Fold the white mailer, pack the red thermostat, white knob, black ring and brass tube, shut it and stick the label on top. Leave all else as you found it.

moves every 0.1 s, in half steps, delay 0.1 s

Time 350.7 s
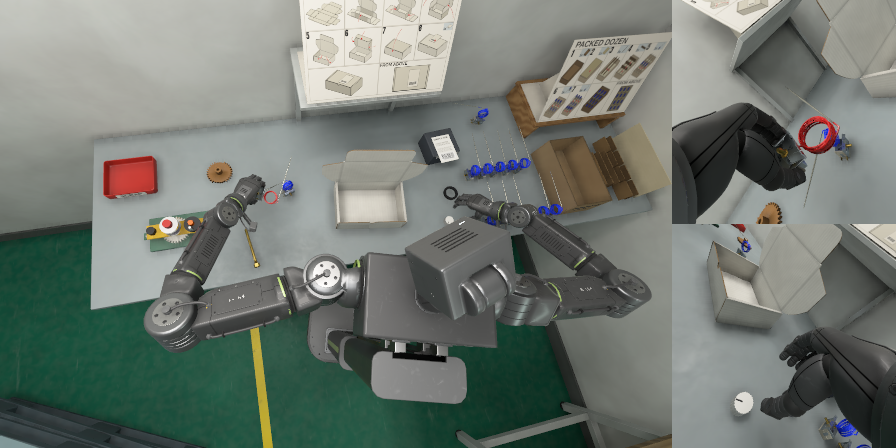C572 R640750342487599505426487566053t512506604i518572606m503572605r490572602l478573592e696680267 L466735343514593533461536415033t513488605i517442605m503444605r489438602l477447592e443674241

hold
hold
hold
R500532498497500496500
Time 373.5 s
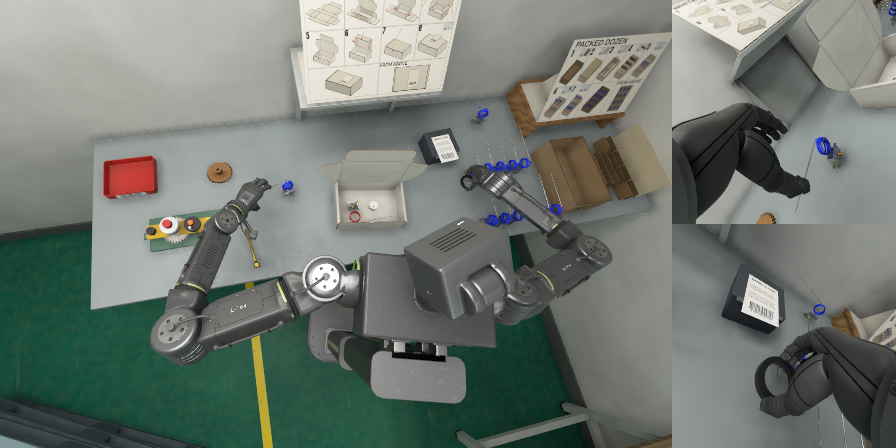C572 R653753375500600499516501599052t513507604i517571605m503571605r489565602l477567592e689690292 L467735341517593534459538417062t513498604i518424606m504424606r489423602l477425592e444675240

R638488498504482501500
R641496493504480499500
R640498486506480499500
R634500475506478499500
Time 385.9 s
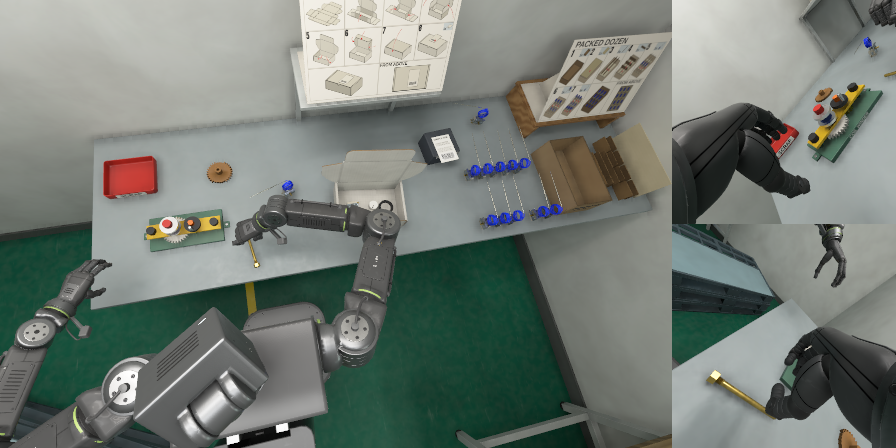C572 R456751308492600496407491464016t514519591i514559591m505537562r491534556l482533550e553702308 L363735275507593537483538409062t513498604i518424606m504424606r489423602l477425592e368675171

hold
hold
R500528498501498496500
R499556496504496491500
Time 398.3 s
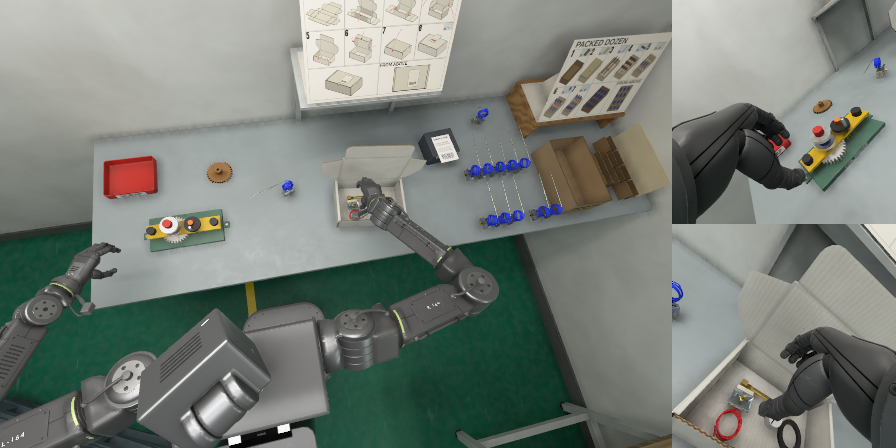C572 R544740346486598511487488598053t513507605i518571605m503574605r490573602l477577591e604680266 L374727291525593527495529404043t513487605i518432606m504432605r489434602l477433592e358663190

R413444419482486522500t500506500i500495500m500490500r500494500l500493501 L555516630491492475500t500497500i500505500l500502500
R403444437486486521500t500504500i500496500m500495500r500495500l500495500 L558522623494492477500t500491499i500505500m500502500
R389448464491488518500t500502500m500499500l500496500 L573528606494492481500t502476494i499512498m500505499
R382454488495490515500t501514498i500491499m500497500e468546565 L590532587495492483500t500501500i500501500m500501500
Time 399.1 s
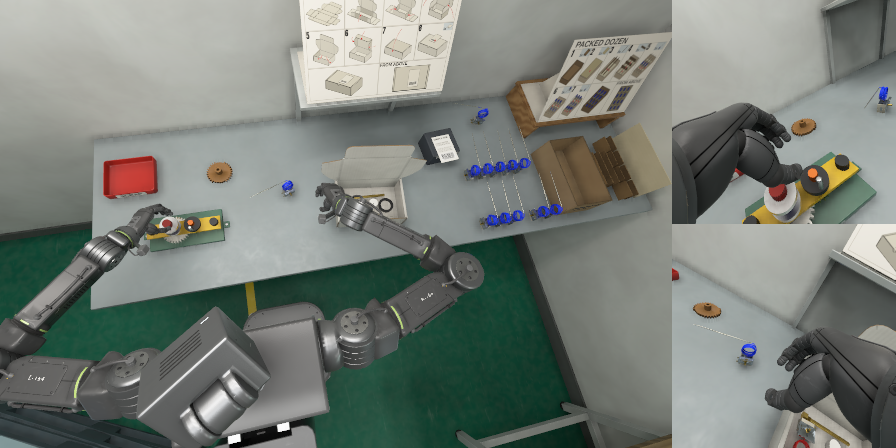C572 R508725338467595499477493597035t513516604i518563605m503564605r490564602l477566592e595689280 L404737320543588520506519402032t513483604i518438605m504438605r489436602l477435592e353688222

R376460524503492514500 L632540511496496489500
R377458526504492511500 L631540514496496489500
R380456531507492513500 L633540513496496489500
R383454537509492513500 L633538513496496489500
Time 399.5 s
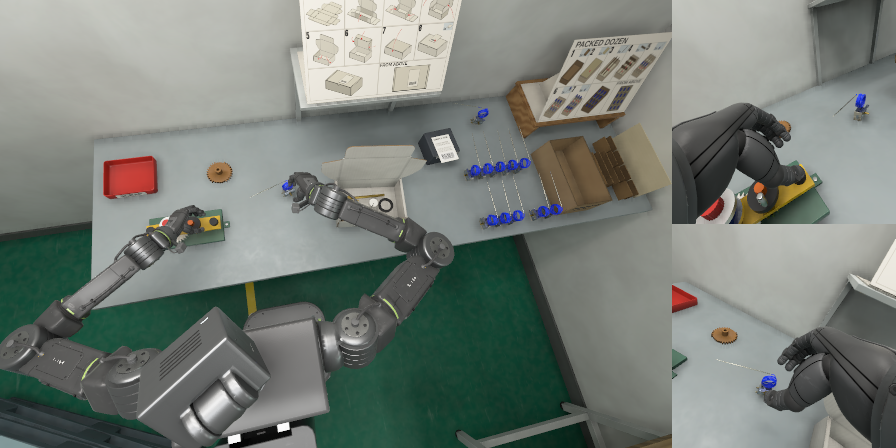C572 R487718343461592499473490596036t513515605i518563605m503564605r490564602l477566592e580696295 L426744322548586518509516402033t513484604i518438605m504438605r489436602l477435592e359704232

R388448544515490513500 L633538513496496489500e571594562
R396444550521488514500 L626538511496496489500e574584557
R401440560525488514500 L591526507
R406438565527486513500 L551514502
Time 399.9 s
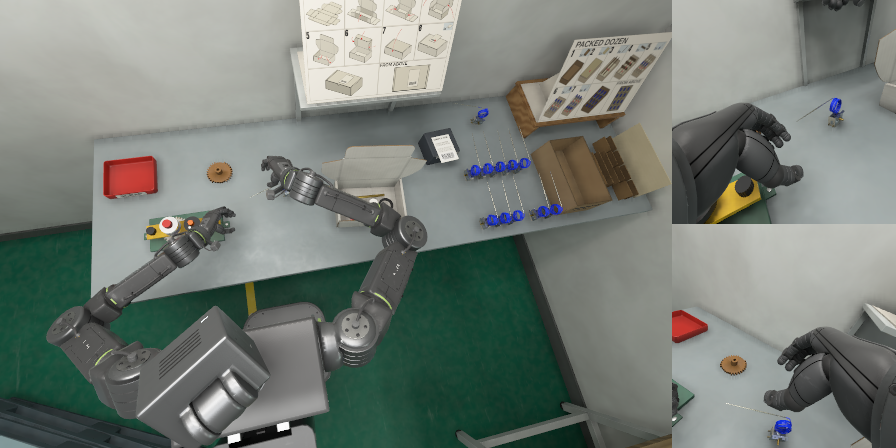C572 R469710352455589505468479593036t513515605i518563605m503564605r490564602l477566592e565698304 L446750324553583517512513402033t513484604i518438605m504438605r489436602l477435592e371718241

R409436568529486515500e422488537
R414440563529488513500e427484532
R440456546522492510500
R468474524
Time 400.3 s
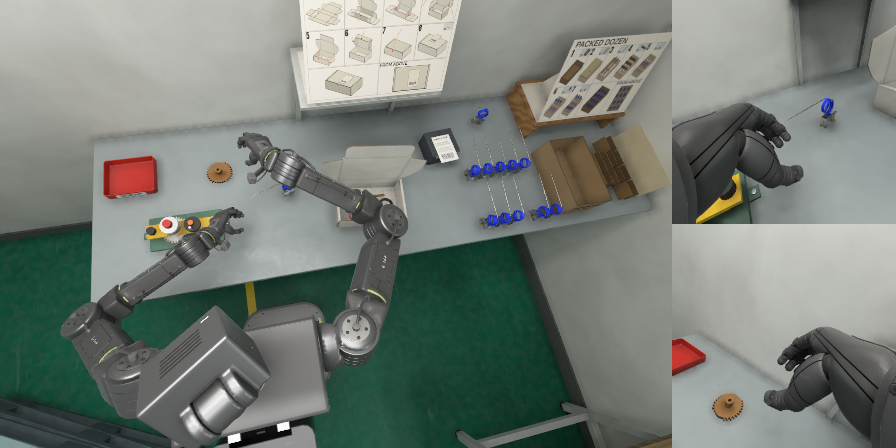C572 R455700363448585514464464586036t513515605i518563605m503564605r490564602l477566592e553695310 L449751324553583517513512402033t513484604i518438605m504438605r489436602l477435592e372720242

hold
hold
hold
hold
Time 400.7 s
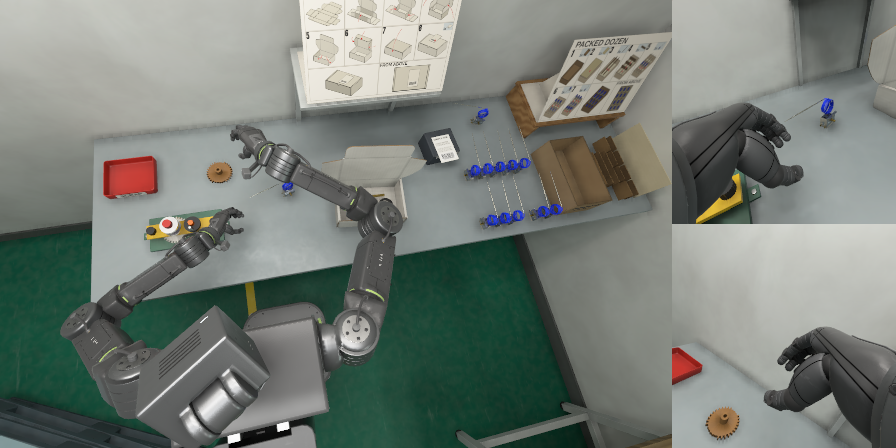C572 R453699364447584516464461585036t513515605i518563605m503564605r490564602l477566592e552695311 L449751324553583517513512402033t513484604i518438605m504438605r489436602l477435592e372720242

B500497499
B499490497
B499480494
B498469491
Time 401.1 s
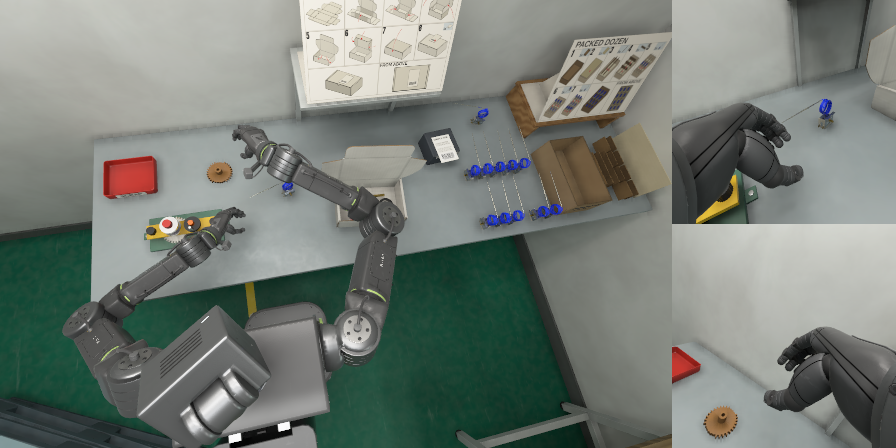C572 R457699365448584516464461585036t513515605i518563605m503564605r490564602l477566592e557695310 L452751325554583517512512401033t513484604i518438605m504438605r489436602l477435592e377720244

B497460488
B496452485
B496446483
B496441482
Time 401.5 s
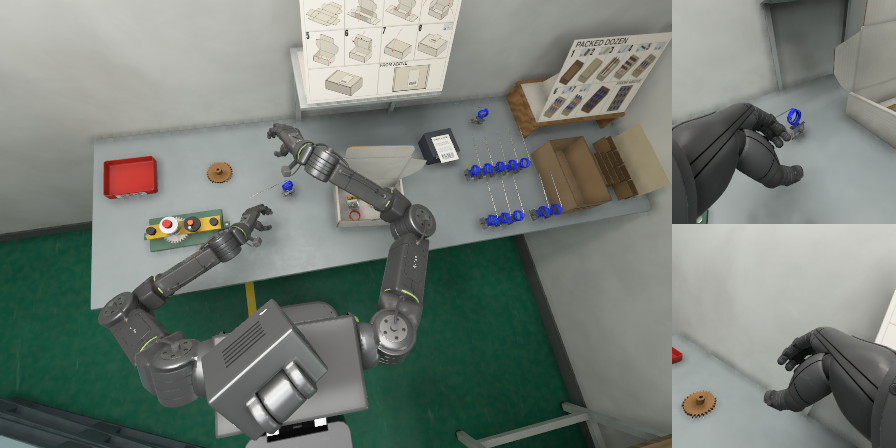C572 R486699368448583518468461587036t513515605i518563605m503564605r490564602l477566592e582695309 L479751329554583515507512401033t513484604i518438605m504438605r489436602l477435592e399720251

B495438481
B495437481
B495438481
B495441481
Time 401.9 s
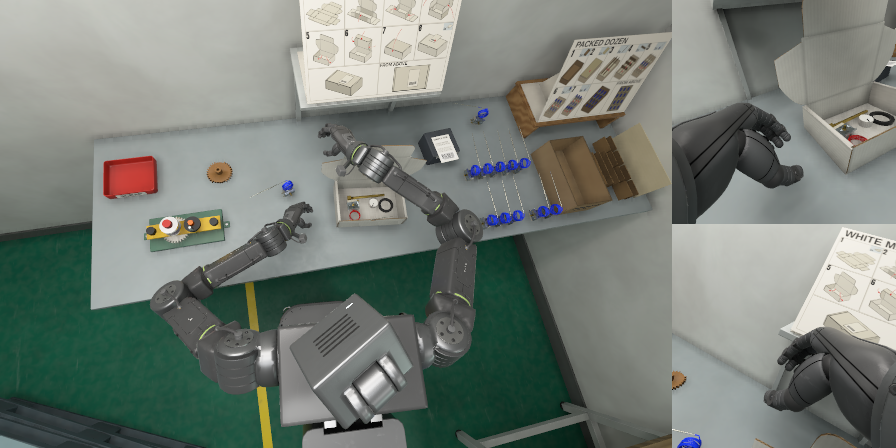C572 R523699371449583521473461588036t513515605i518563605m503564605r490564602l477566592e615695307 L513751332555583511502512401033t513484604i518438605m504438605r489436602l477435592e428720259

B495446483
B496452485
B497459488
B498469490
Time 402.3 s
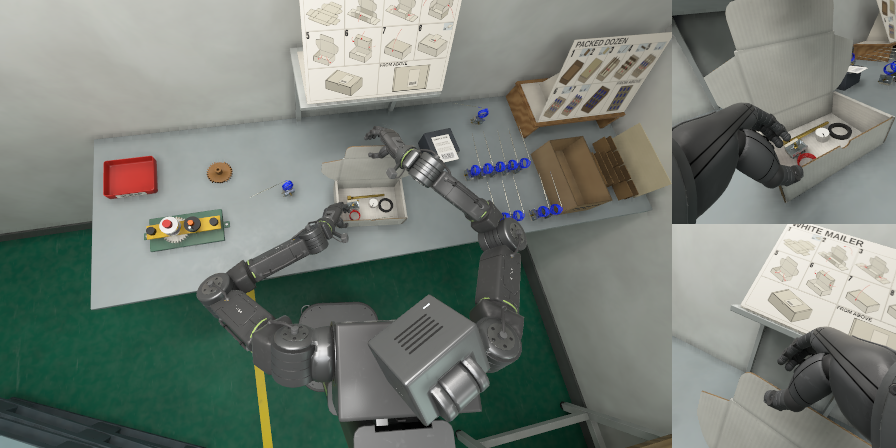C572 R552699371450583524478461589036t513515605i518563605m503564605r490564602l477566592e641695303 L541751332555583509497512401033t513484604i518438605m504438605r489436602l477435592e452720264

B499479493
B500489497
hold
hold
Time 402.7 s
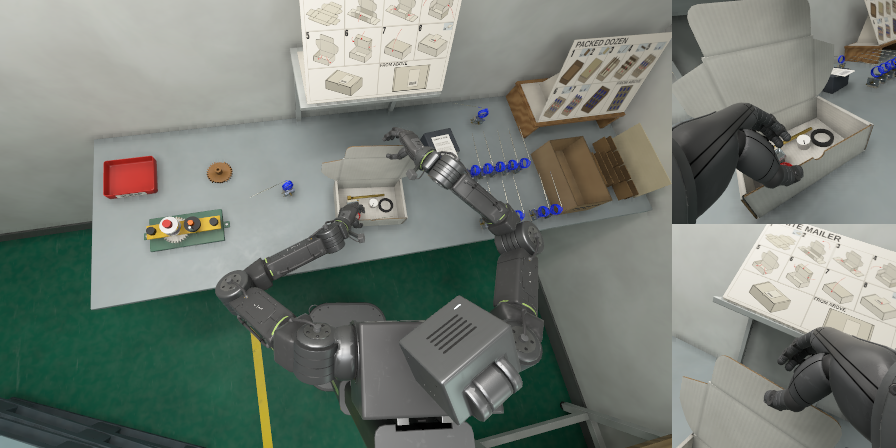C572 R560699372450583524479461590036t513515605i518563605m503564605r490564602l477566592e647695302 L548751333555583508496512401033t513484604i518438605m504438605r489436602l477435592e458720265

hold
hold
hold
hold
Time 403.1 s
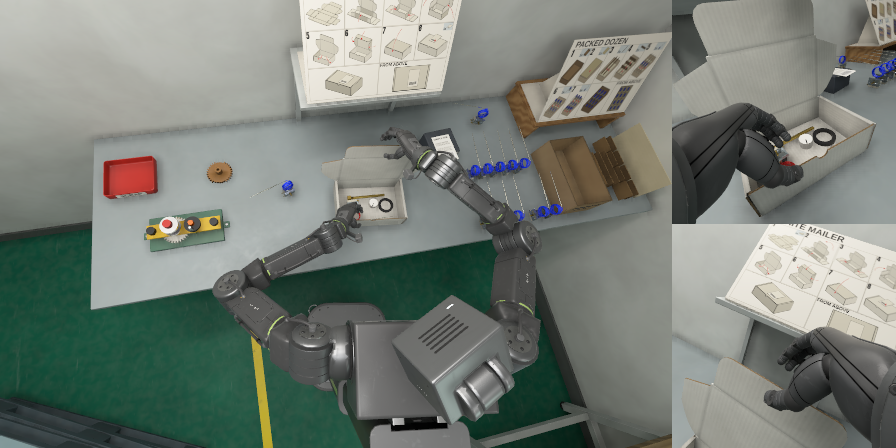C572 R559699371451583524478461590036t513515605i518563605m503564605r490564602l477566592e647695302 L548751333555583508496512401033t513484604i518438605m504438605r489436602l477435592e458720265

hold
hold
R498500500 L500502500
R498512523496498499500 L512524508
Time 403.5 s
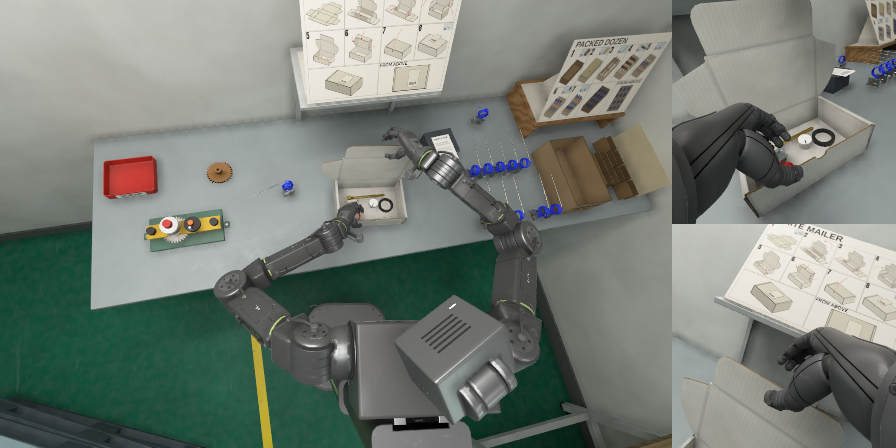C572 R559699372451584524478461590036t513515605i518563605m503564605r490564602l477566592e647695302 L548751333555583508496512401033t513484604i518438605m504438605r489436602l477435592e459720265

R498528543492498500500 L523546516500498500500
R498544541492498500500 L529566515
R499556525 L531572510
R499554506 L527566503
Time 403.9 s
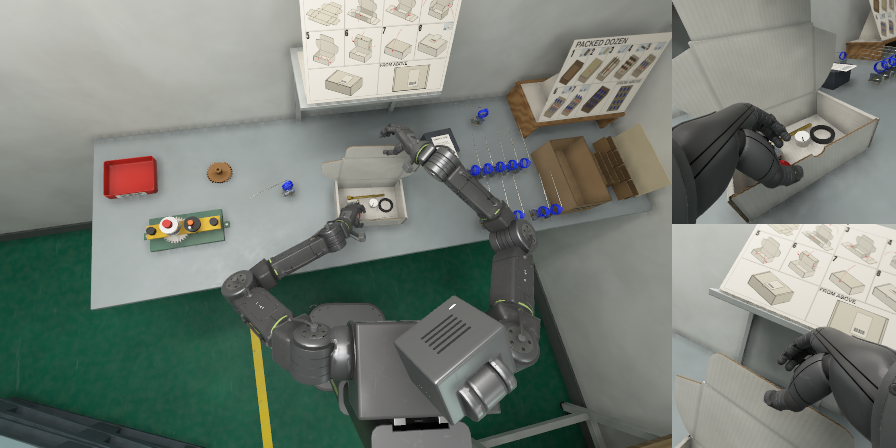C572 R559705378451585520477465591036t513515605i518563605m503564605r490564602l477566592e644696303 L552760336556583508497512401033t513484604i518438605m504438605r489436602l477435592e464725265

R500544498 L522552498
R501528496 L514532497
hold
hold
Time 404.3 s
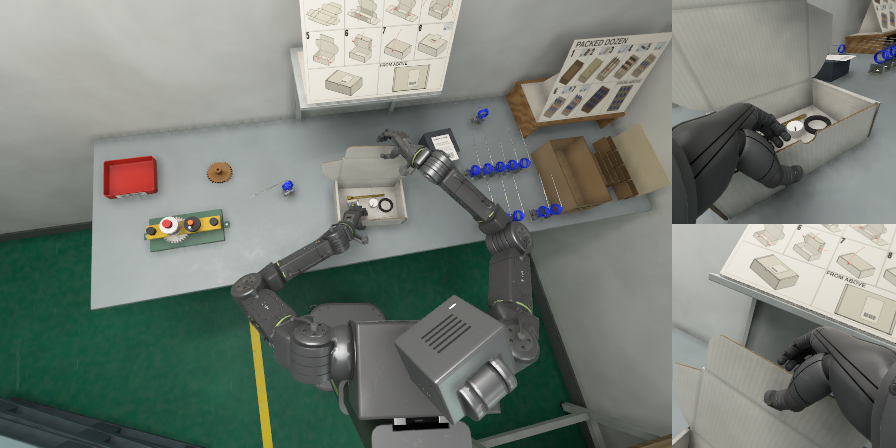C572 R559711378451585520477465591036t513515605i518563605m503564605r490564602l477566592e644699302 L555767336555583508497512401033t513484604i518438605m504438605r489436602l477435592e468728265

hold
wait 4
L501498496
hold
hold
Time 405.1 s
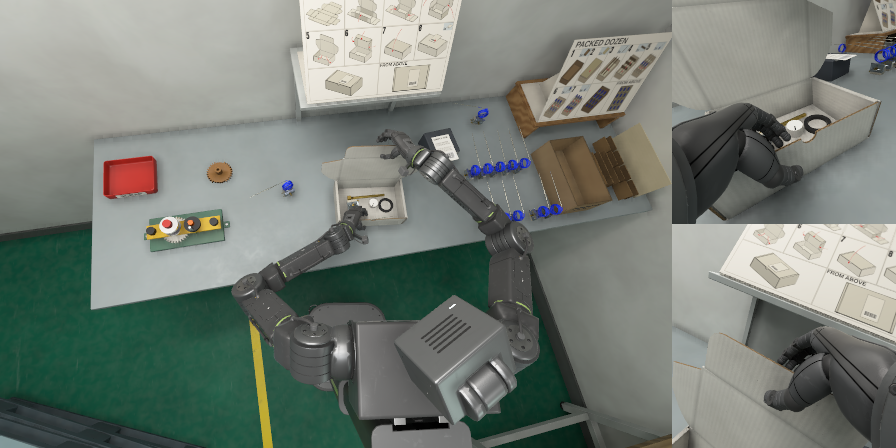C572 R559711378451585520477465591036t513515605i518563605m503564605r490564602l477566592e644699302 L555767336555583509497512401033t513484604i518438605m504438605r489436602l477435592e468729264

hold
Rt500504500i500497500m500497500r500497500l500498500 Lt500497500i500503500m500503500r500503500l500504500
Rt500506500i500495500m500495500r500495500l500496500 L500500498t500495500i500505500m500505500r500506500l500506500
Ri500495500m500495500r500495500l500496500 Li500505500m500505500
Rt500505500i500495500m500495500r500495500l500496500 Lt500496500i500506500m500505500r500506500l500505500
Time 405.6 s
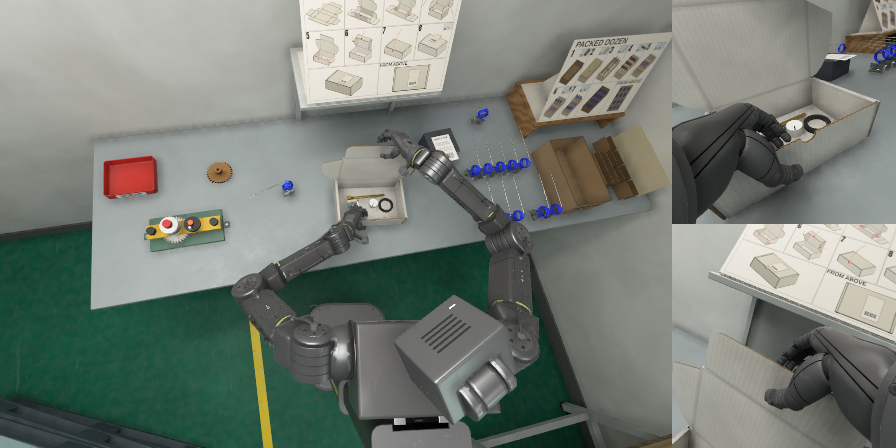C572 R559711378451585520477465591028t513519605i518560605m503560605r490561602l477563592e644699302 L555767336555583509497512401027t513480604i518441605m504441605r489440603l477440592e468729264

Rt500505500i500495500m500495500r500495500l500496500 Lt500496500i500505500m500505500r500506500l500505500
Rt500505500i500494500m500495500r500495500l500496500 Li500506500m500505500r500506500l500505500
Rt500505500i500494500m500495500r500494500l500495500 Lt500496500i500506500m500505500r500506500l500505500
Rt500505500i500494500m500495500r500494500l500495500 Lt500496500i500506500m500505500r500506500l500505500
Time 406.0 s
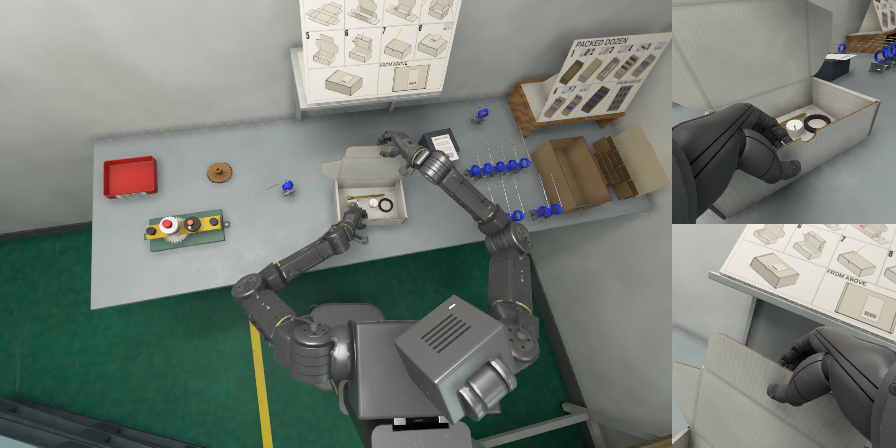C572 R559711378451585520477465591016t513525605i518553606m503554605r490555602l477558592e644699302 L554767336555583509497512401016t513476604i518448606m504447605r489448603l476446592e468729264

Rt500505500i500494500m500495500r500494500l500495500 Lt500496500i500506500m500505500r500506500l500505500
Rt500505500i500494500m500495500r500494500l500494500 Lt500496500i500506500m500505500r500506500l501505500
Rt500506500i500494500m500495500r500494500l500494500 Lt500496500i500506500m500505500r500506499l501505500
Rt500506500i500494500m500495500r500494500l500494500 Lt500495500m500505500l500505500
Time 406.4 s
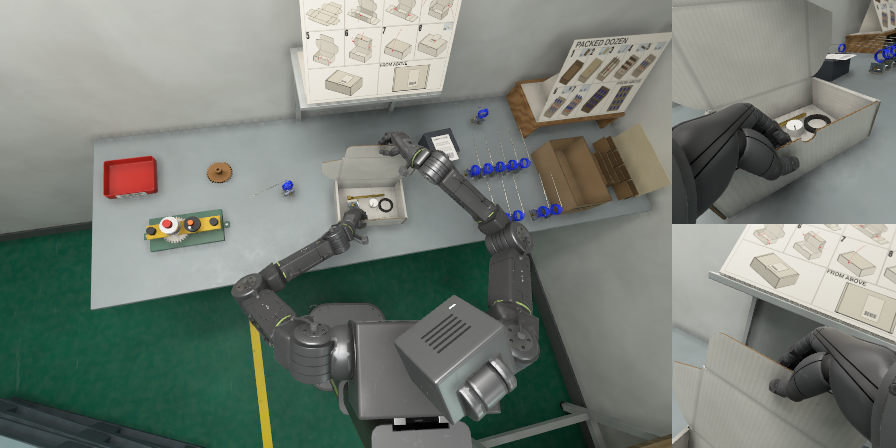C572 R559711378451585520477465591005t513530605i518547606m503548605r490547603l477552592e644699302 L554767336555583509497512401005t513472604i518454606m504453605r489455603l477452592e468729264

Rt500501499i500498499m500495500l500494500 Lt500495500i500501499m500504500l500504500
Rt500510496i499493497m500499499r500495500l500492500 Lt500495500
Rt502524489i499487494m500497497 Lt501488495i499510496m500503498r500504500l500505500
Rt504536481i498482491m501494496 Lt502477489i498518493m500506496
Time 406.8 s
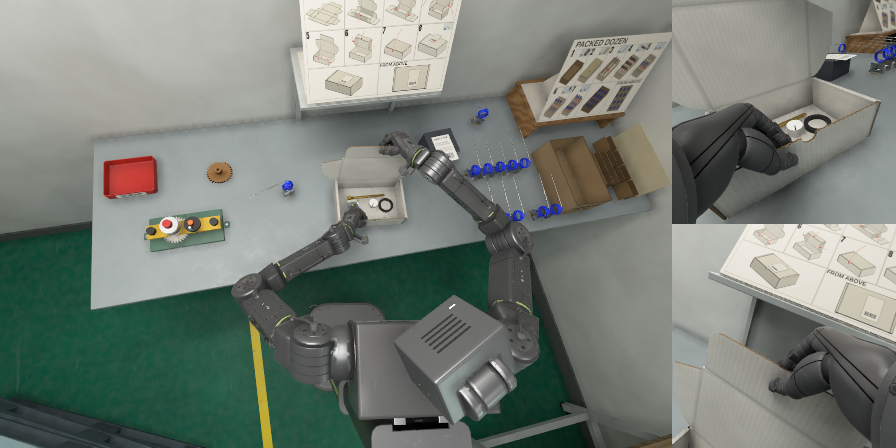C572 R558711378451585520477465591002t513529605i518544606m503544605r490541603l476543592e644699302 L554767336555583509497512401000t513468605i518454606m504457606r489458602l477456592e468729264

Rt505538478i498482490m501494496 Lt504469481i497523489m501510494
Rt504537479i497481490m500495498r500499499l501499500 Lr502505498
Rt504533481i497479489m500494497 Li497523488r502506497
R500498492506500501500t503532482i498477489m500492496r501494497
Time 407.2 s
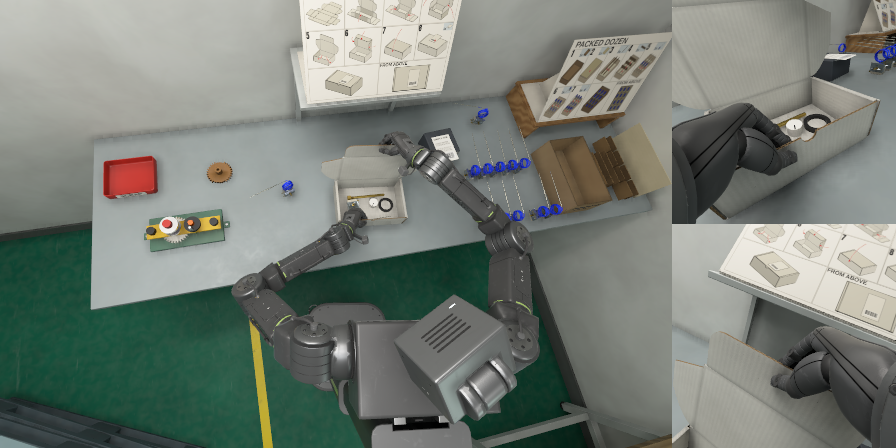C572 R559712378451585520477466591000t514535604i518545606m503543604r489540603l477541592e644699302 L555767336555583509497512401000t515466604i518456606m507458605r490460602l476460592e468729264

R502502487513500502500r501495497 Lt502469482i497522489r501504498
R504506479527500503500
R505508471544500504500
R505512464558500505500
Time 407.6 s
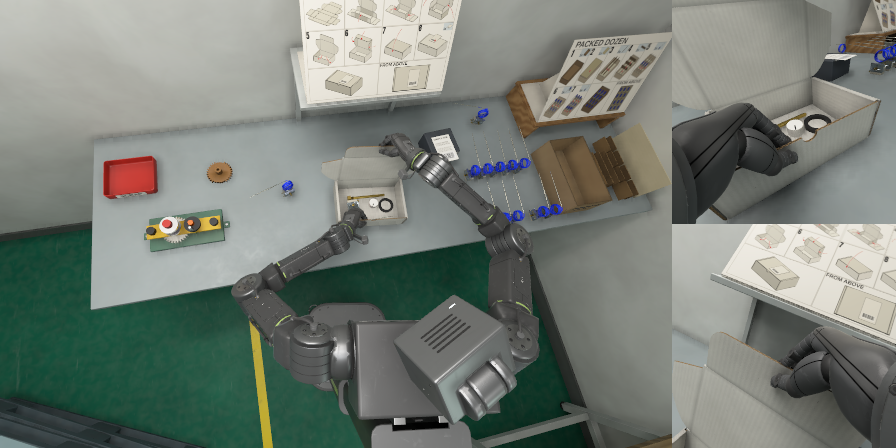C572 R559712376450582527478457588000t514534604i517545606m503542603r489538602l477540592e646704299 L554767336555583509497512401000t514467604i518457606m507458605r490461602l476460592e468729264

R505516462567500508500
R503522463569500507500r501498499
R503528463571500507500
R503532463567500508500
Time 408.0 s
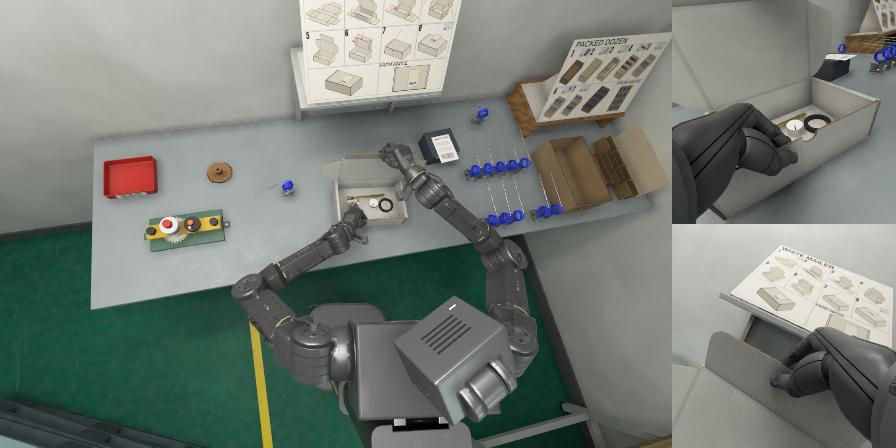C572 R559712372448568551479432570000t514534604i517545606m503542603r489538601l477540592e647715291 L554767336555583509497513401000t514467604i518457606m507458605r490461602l476460592e468729264

R503538465560500507500
R502544467552502504500
R503550471541502502500
R502544479527502501500t502531482i498476488m501491495
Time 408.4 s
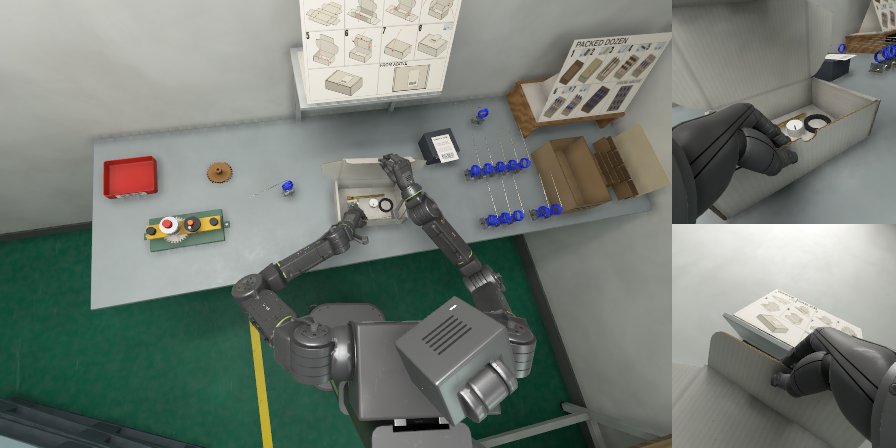C572 R560716366445542572482410540000t514535604i517546606m503543604r490540602l477540592e636738271 L555767336555583509497513401000t514467604i518457606m507458605r490461602l476460592e468729264

Li497521489m497510494r500505497
R501518496504502501500t502530483m503490494r501494497
hold
hold
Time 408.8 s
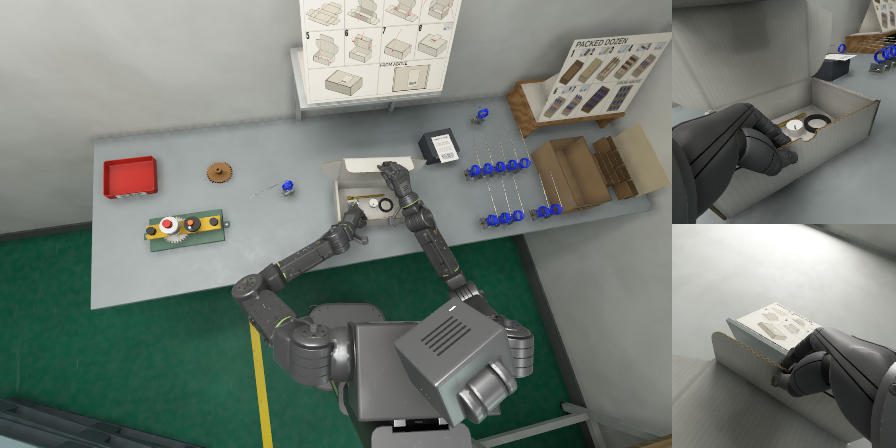C572 R560720365446536576483407531000t513535604i518545606m501543603r489541603l477540592e630742265 L554767336555583509497513401000t514467604i518457606m507458605r489461602l476460592e468729265

Rt502531482i498478489 Li497520490r502506497
R500506502
R500510498495504507500t500517493i499489496m502495498r501497499
R496520491490508520500t501500500i501500500m500499500r500499500
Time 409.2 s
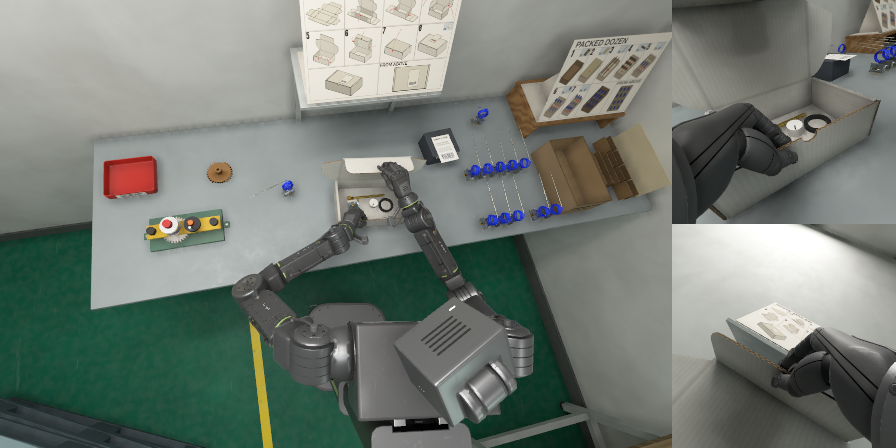C572 R560720365446535576483407531000t513534604i517544606m501543603r489541603l477540592e629742265 L554767336555583509497513401000t514467604i518457606m507458605r490461602l476460592e468729264

R495530485487510527500t500499500i500501500m500501500r500501500l500501500
R495540483490508520500t501499500i500504501m499501500r500501499l499502500
R495544485t501500499i500504500m499502499r500501499l501501500
R496550489t501500499i500507501m500502499r501500499l501501499
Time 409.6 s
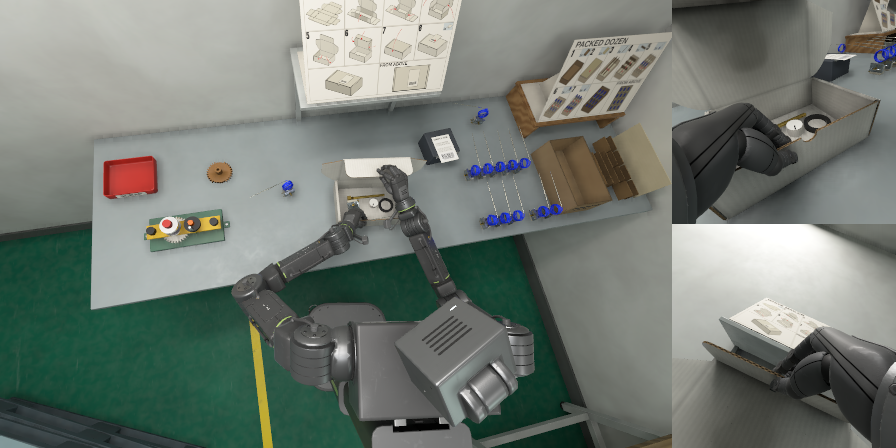C572 R560724362445533577495407536004t512529605i518544606m501546604r488547604l476544593e620746257 L555767336555583509497513401000t514467604i518457606m507458605r490461602l476460592e468729265

R497550493t501496499i500510500m500507499r501508499l502510499
R497548496t502491499i500515500m502513500r503511497l503518497
R504528479t502486498i500513498m503519499r502516497l504523497
R518494446t501488499i500513498m504518499r503510496l501517498
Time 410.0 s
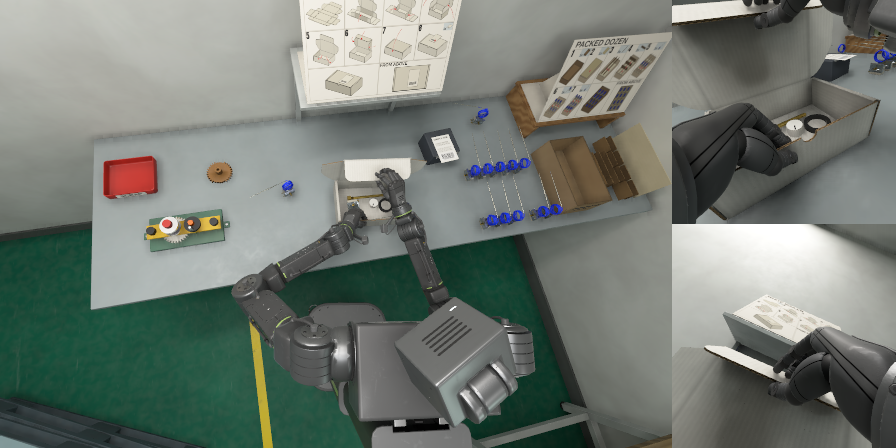C572 R559731361445533577496407536023t513521605i518555606m501559604r489562603l478558592e616748252 L555767336555583509497513401000t514467604i518457606m507458605r490461602l476460592e468729264

R543466416t499494500i500508499m504513499r503508497l499506500
R570448407i500505500m502501501r502503498l498499501
R571450421m500494502r500500501
R548466450m499492501r498496502
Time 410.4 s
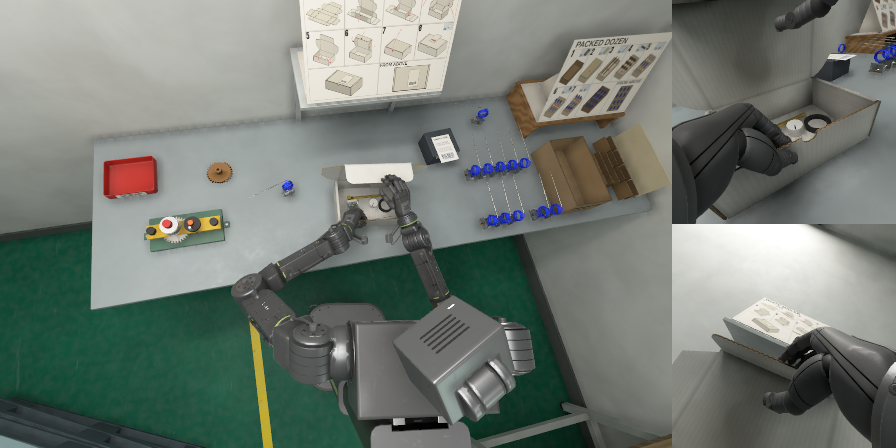C572 R567726349446533577496407537044t513512604i518567605m505572604r492572600l477569591e629748243 L554767336556583509497513401000t514467604i518457606m507458605r490461602l476460592e468729264

Ri500499500r498495502
Rm499498500 Lm498511494r502507496
hold
Ri500499500 Lm499508495r501506496
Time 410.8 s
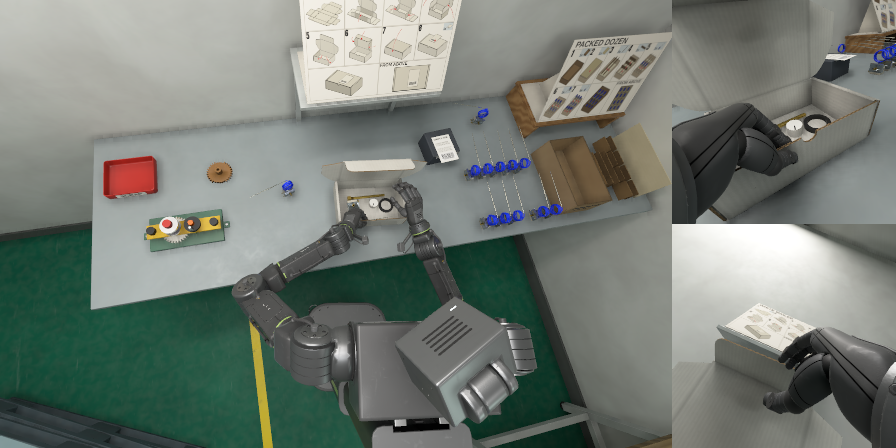C572 R571723345445533577496407537041t512513604i518566605m504566605r490567602l477568592e633747241 L555767336555583509497512401000t514467604i518457606m504459605r491461602l476460592e468729264

R504498499498500500500t500502500i500497500m500498500r500498500l500498500 Lt502475488i498515493m501504498r500504497
R518498507486502501500t501507500i500496500 Lt500491497i499505498m500501499r500501499
R534496516472502501500t500502500i500498500e587466551 L497492496t500501500i500499500m498500500r500499500
R545496522460502504500t500507499i500496499m500498500r500499500 L485458497t500501500m500499500r500499500l500498500
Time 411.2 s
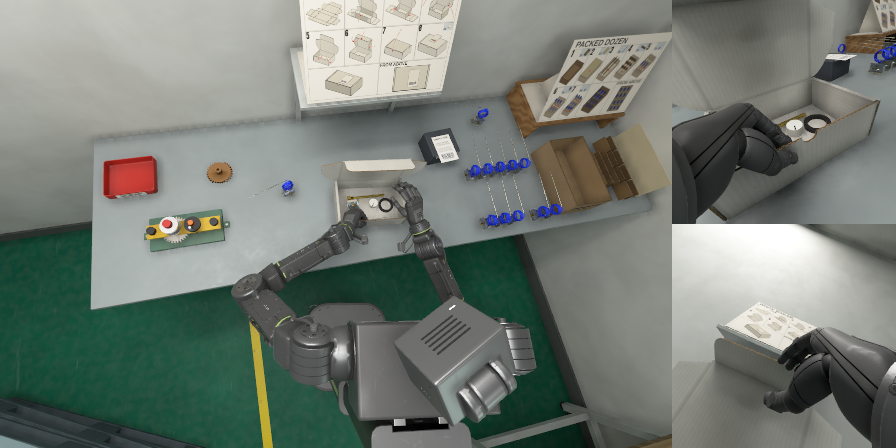C572 R572723346445536576497409541035t513516604i518563605m503564605r490565602l477566592e638746244 L554767336556583509497513401000t514468604i518456606m504458605r491460602l476460592e468729264

R552496525456502502500t500498500i500501500m500499500 L467420498498500502500t500501500i500499500m500498500r500498500l500497500e456454515
R554496526454502503500i500501500 L446402506496496513500t500501500i500498500r500498500l500496500e448438524
R552496527451504501500m500501500 L427404514492490522500t500505499i500493499m500493499r501493500l500494500e451430532
R552496527451504501500 L415418526490486531500t499510500i500488499m500488500r500488501l500485500
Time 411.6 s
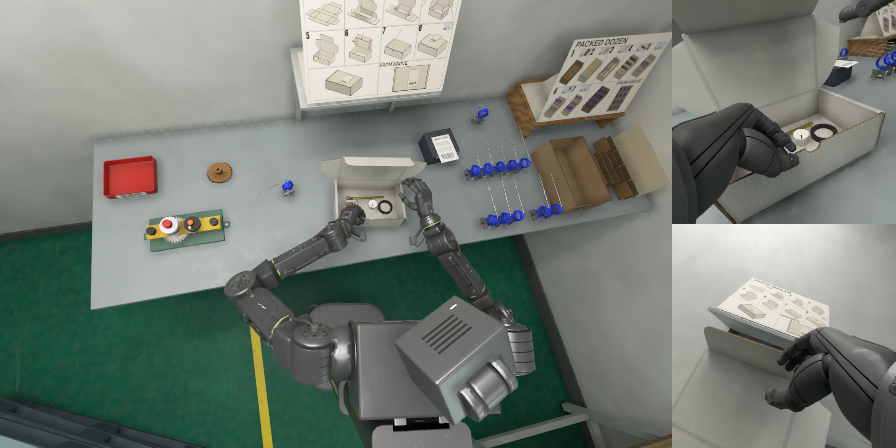C572 R580723350445553565499422562035t513516604i518563605m503563605r490564602l477566592e657734256 L548755336552585508498511401003t514470604i518454606m504456605r491458602l477457592e461720267

R552498527451504501500 L409428536486484531500t499515500i500484499m500485500r499481501l500481500
R554498526453502501500 L402432543482482522500i500487500m500486501r499485500
R554498526454502503500 L399434546477480506500t500506500l500490500
R552496529454502503500 L398438544475478488500t500502500r499495500l500495500
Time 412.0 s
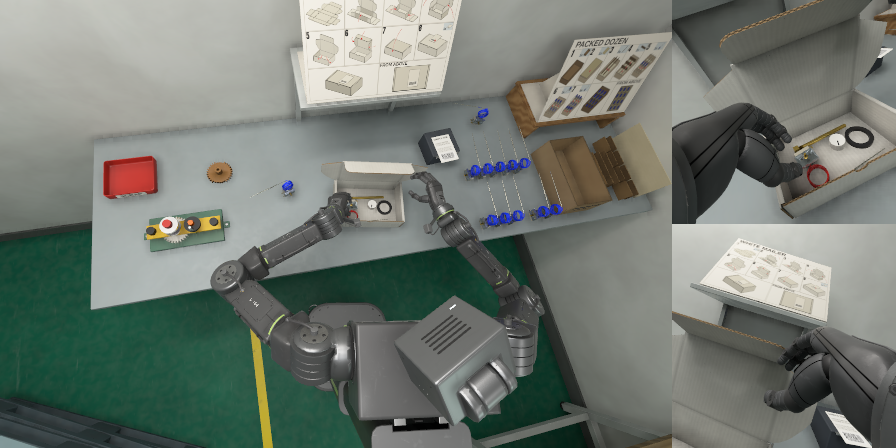C572 R589724354445568549501442581036t513515604i518563605m503564605r490564602l477566592e668721264 L533744343539592505506503400033t513484604i518438605m504439605r490440602l476438592e455710272

R552496527452502503500 L398440544475478476500r499497500
R552496527451502501500 L398438544474480470500
R552496527451502501500 L397438548474480468500
R552496529454502503500 L401436558474480470500
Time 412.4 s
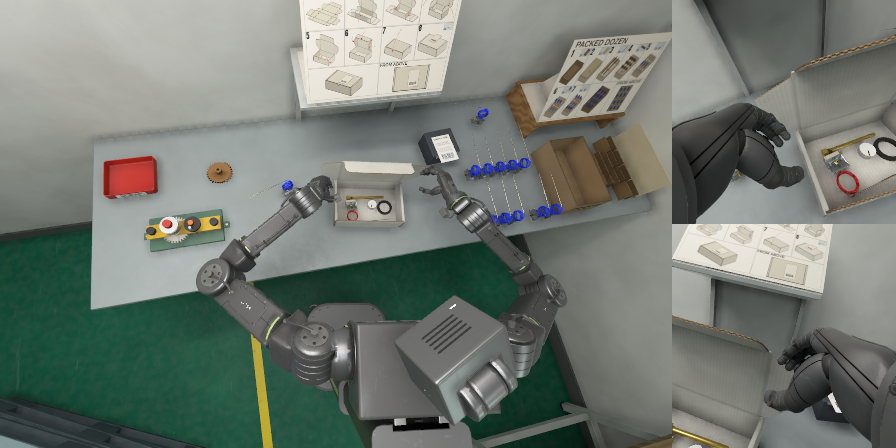C572 R597724359444578530503466594036t513515604i518563605m503564605r490564602l477566592e674708271 L517734350549587497517487402036t513485604i518436605m504437605r489436602l476435592e450702271

R552498529454502503500 L412440570475480474500
R552498529454502503500 L450456589483486483500
R550498529452502503500 L490474600490492490500
R550498529452502503500 L513488577495496497500
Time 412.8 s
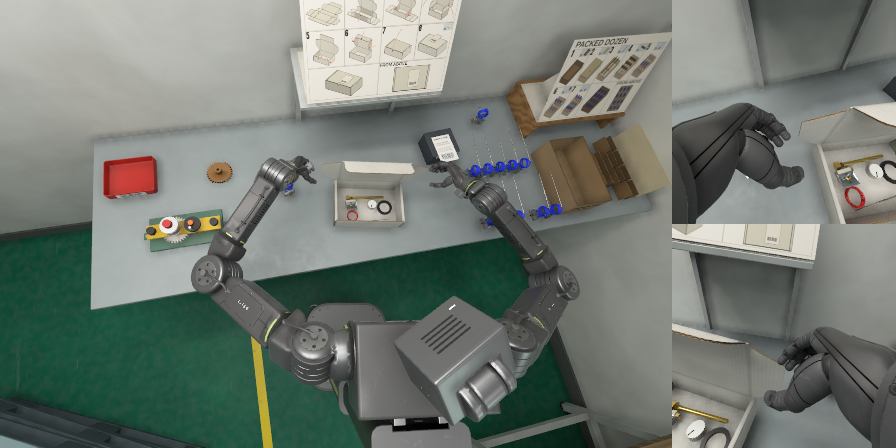C572 R606724363443582509505492600036t513515604i518563605m503564605r490564602l477566592e674701276 L504725363561578491524471407036t513485604i518436605m504437605r489436602l476435592e454699278

R550498529454502503500 L515494544
R545498534454502503500
R531498543458502502500
R498498565468502502500
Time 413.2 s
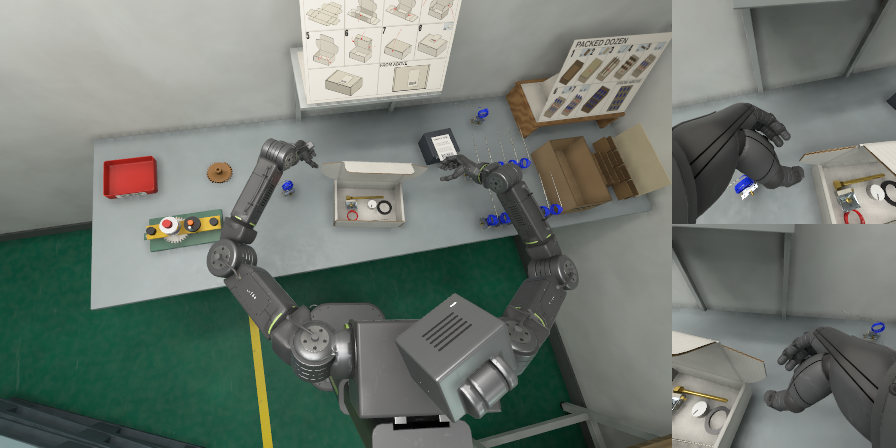C572 R614724369442580488506519598036t513515604i518563605m503564605r490564602l477566592e669698284 L506724371562578490525469408036t513485604i518436605m504437605r489436602l476435592e458699283

R469498583
R462498568492500500500
hold
R490498512
